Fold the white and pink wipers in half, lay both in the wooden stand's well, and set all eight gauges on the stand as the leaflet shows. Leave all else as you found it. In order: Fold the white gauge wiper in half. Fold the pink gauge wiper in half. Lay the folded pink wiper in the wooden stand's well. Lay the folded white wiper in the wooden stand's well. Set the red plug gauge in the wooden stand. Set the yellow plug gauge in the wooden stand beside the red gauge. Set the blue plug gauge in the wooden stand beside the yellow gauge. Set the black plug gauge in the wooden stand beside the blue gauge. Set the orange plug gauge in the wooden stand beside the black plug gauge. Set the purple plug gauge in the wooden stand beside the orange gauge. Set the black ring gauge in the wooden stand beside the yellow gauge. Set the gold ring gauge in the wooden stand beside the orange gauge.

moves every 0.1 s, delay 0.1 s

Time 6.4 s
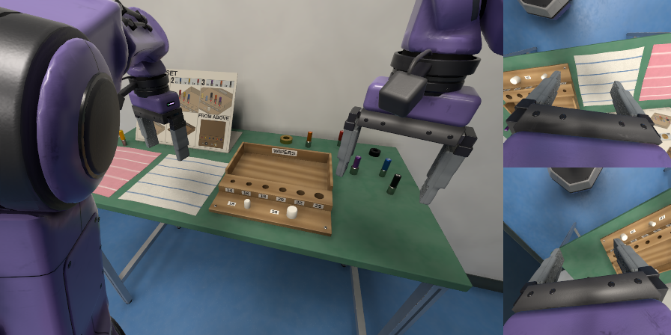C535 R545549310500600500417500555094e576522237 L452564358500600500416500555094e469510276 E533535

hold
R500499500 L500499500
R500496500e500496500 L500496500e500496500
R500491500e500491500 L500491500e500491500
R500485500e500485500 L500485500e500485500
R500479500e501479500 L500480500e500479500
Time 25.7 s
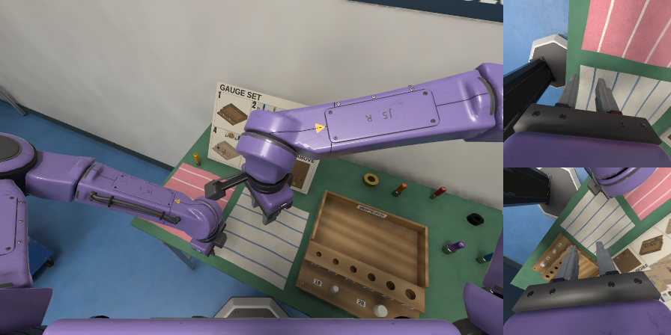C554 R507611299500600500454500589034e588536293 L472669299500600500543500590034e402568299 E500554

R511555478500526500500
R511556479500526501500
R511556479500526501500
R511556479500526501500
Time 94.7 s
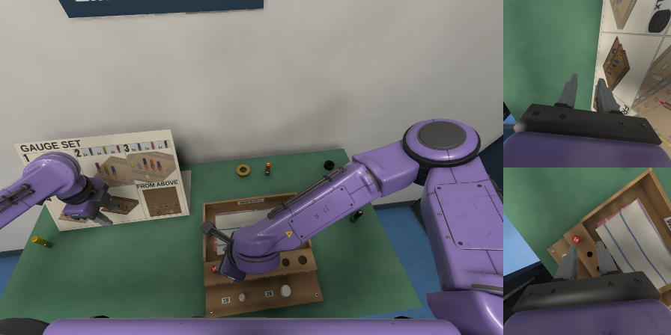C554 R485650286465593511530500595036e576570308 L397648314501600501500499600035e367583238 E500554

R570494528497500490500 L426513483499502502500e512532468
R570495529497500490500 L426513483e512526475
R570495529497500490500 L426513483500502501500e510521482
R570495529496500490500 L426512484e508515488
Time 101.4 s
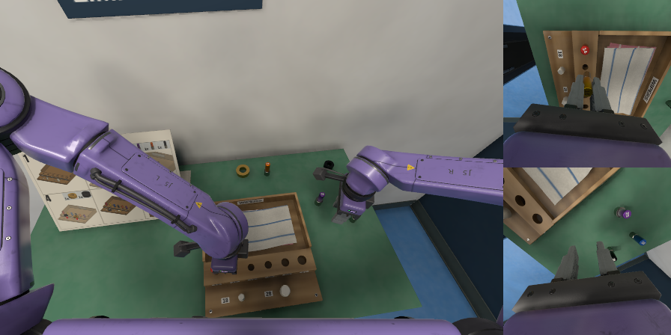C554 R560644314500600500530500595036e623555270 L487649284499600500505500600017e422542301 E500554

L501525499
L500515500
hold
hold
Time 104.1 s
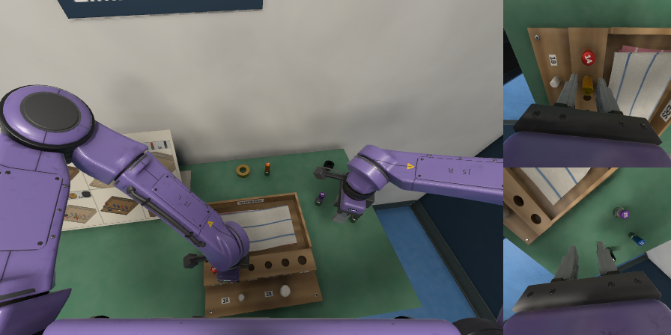C554 R561644315500600500530500595036e624555270 L488665283500600500505500600036e429554306 E500554

R536519551500496499500 L481467515e464475483
R540521556500495499500 L470471524e451479479
R538523554501496500500 L458478533e441486474
R534524549501496500500 L450483537e436492469
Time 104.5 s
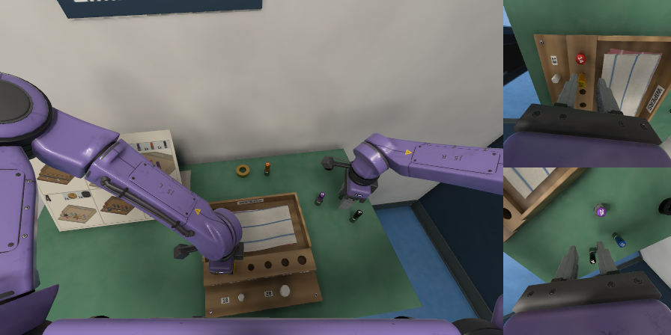C554 R571650329500600499526501597036e621557275 L483655286500600500505500600036e420546302 E500554

R526521537501497500500 L444486538e436498464
R517517525 L441487537e437501459
R509510513 L440487535e441504456
R504505506 L440487534e447509455
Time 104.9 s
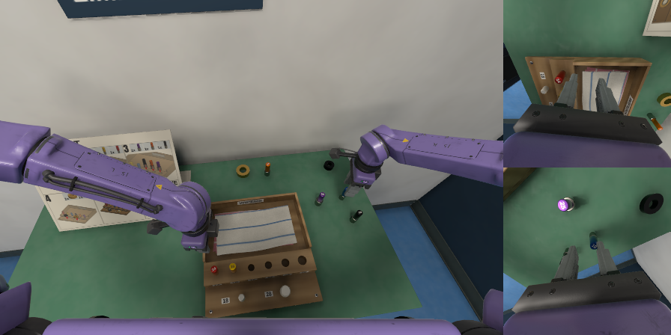C554 R580656341500600499523501597036e618560280 L469650297501600500505500600036e400545291 E500554

L441487534
L445488533
L455491528
L466493521
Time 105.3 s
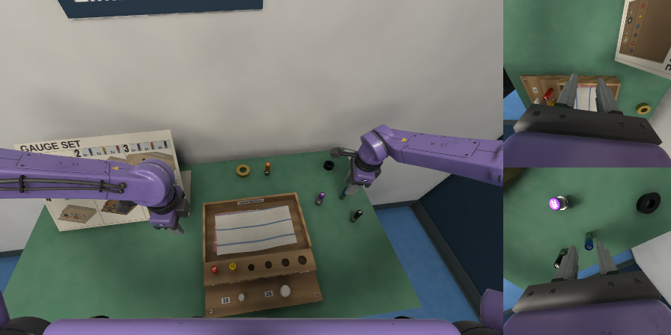C554 R581658344500600500522500598036e618561281 L449646309501600500505500600036e384547278 E500554

L480496513
hold
hold
hold
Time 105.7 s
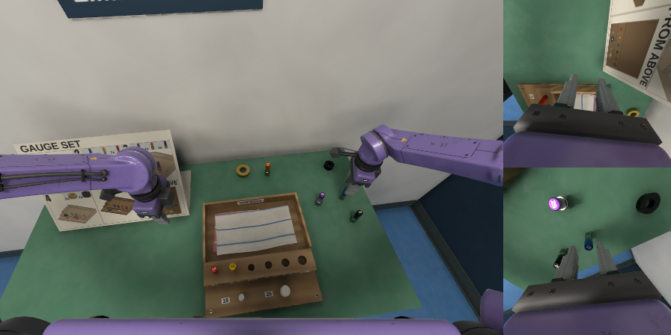C554 R581658344500600500522500598036e618561281 L441644314501600500505500600036e380549272 E500554

hold
R500505501
R501511501
R501521502
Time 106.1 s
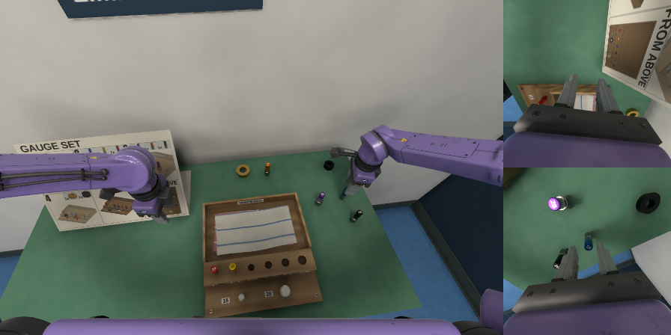C554 R581659344500600500522500598036e618561281 L441644314500600500505500600036e380549272 E500554

R501528502
R500527501
R500522501
R500513500
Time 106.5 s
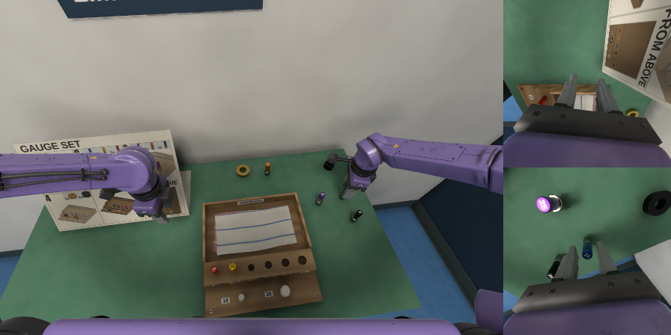C554 R582666344500600500522500598036e616564284 L441644314500600500505500600036e380549272 E500554

hold
hold
hold
hold
R500500500500500500464
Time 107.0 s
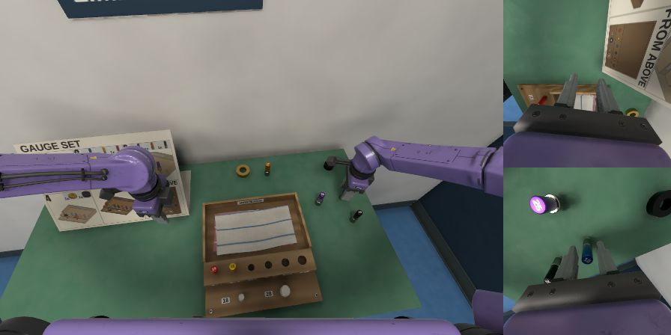C554 R582669345500600500522500598036e615565285 L441644314500600500505500600036e380549272 E500554

hold
hold
hold
R499497499
R498492498
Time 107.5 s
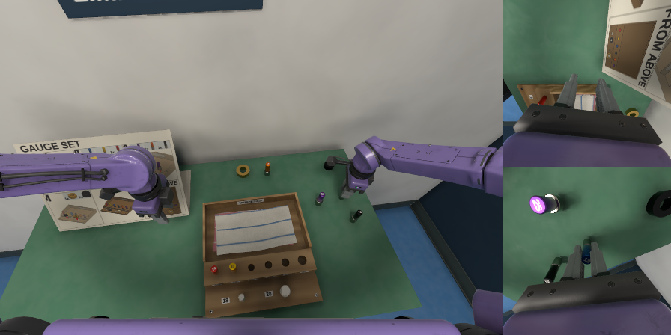C554 R582669345500600500522500598017e615565285 L441644314500600500505500600036e380549272 E500554

R494483495
R488471491
R480462486
R474455482
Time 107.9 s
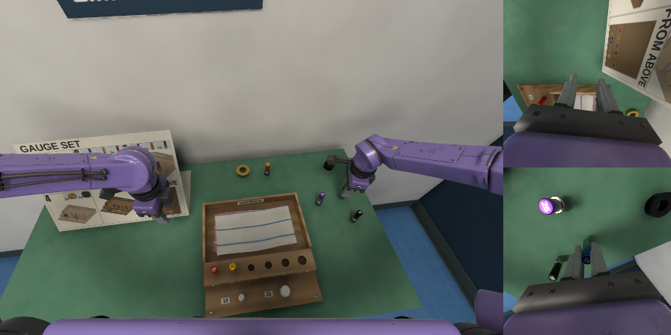C554 R580665343500600500522500598017e616563283 L440644314500600500505500600036e380549272 E500554

R469456477
R465461473
R458471468
R451484463
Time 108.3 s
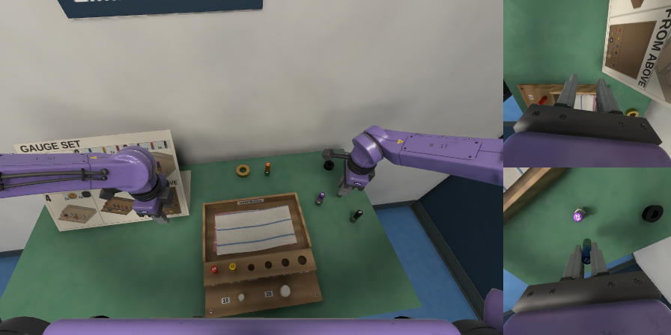C554 R572652337500600501522499598017e618557279 L441644314500600500505500600036e380549272 E500554

R445494459
R442502456
R440505455
R439507454
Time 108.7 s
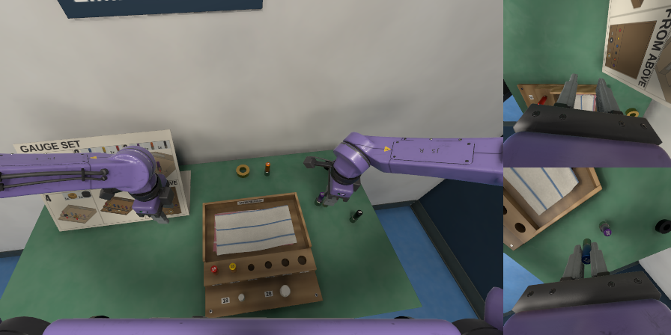C554 R556648326501600500522499598017e615554282 L441644314500600500505500600036e380549272 E500554

R439507454
R439507454e464505532
R439507454e459507533
R438507454e453510534
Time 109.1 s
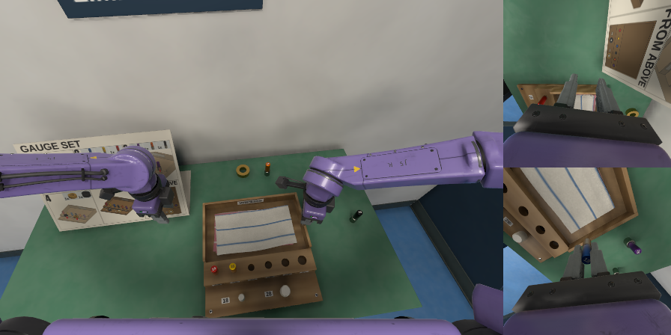C554 R537650312501600500522499598017e606553290 L441644314500600500505500600036e380549272 E500554

R438507454
R438506454
R441508455
R445510459
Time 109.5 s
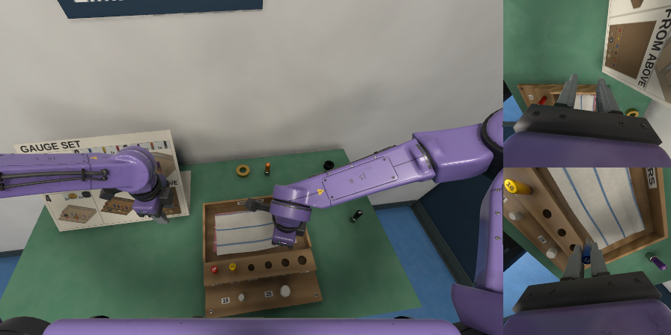C554 R521652299501600500522499598017e591556301 L441644314500600500505500600036e380549272 E500554

R454512466
R467511475 L500500500
R479509485
hold
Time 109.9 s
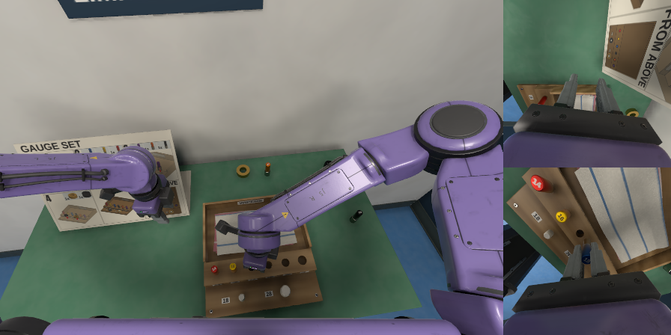C554 R504655287501600500522499598017e574561307 L441644314500600500505500600036e380549273 E500554

R496503497500500500500
hold
R500500500
hold
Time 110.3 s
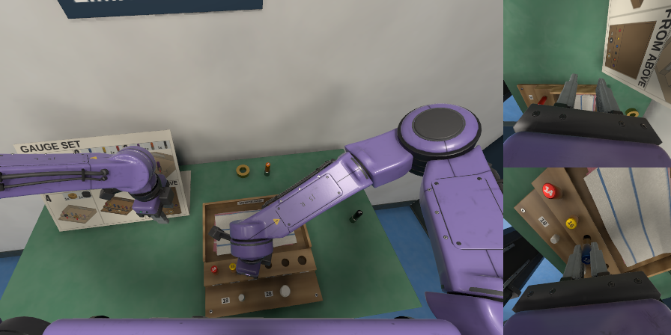C554 R500657284501600500522500598017e570563308 L440644314500600500505500600036e380549272 E500554

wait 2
R500502501
R499505501
R499510501
R499514501
